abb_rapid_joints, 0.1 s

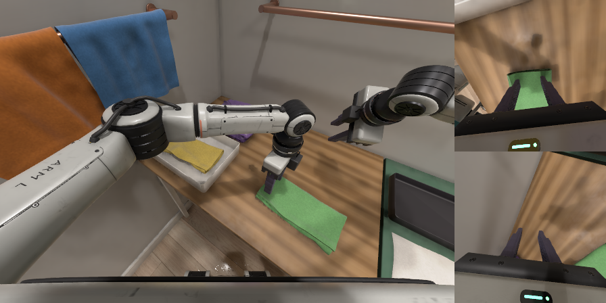R joints 93 71 -91 120 60 -77 -22, 521 -353 939, 55 -15 -82, -80 22 -57, 44. L joints 83 -13 -94 68 88 -83 -49, 396 -154 820, -5 -4 -100, 76 -65 -1, 56. Torso joints 316. Base. Head 0 50. Camera 147 0 1280, 64 0 -77, 0 -100 0
T_ROB_R: MoveAbsJ [92.9,70.9,-90.8,120.3,60.0,-77.2,-22.0], vmax, fine, tool0;
T_ROB_R: g_MoveTo 43.5;
T_ROB_L: MoveAbsJ [83.3,-13.3,-93.8,67.9,87.9,-83.4,-49.4], vmax, fine, tool0;
T_ROB_L: g_MoveTo 55.7;
Set_torso [315.6];
Set_base [0.0,0.0,0.0];
Set_head [0.1,50.0];

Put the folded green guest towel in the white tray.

T_ROB_L: MoveAbsJ [82.2,-12.9,-94.4,68.0,87.1,-82.2,-50.1], vmax, fine, tool0;
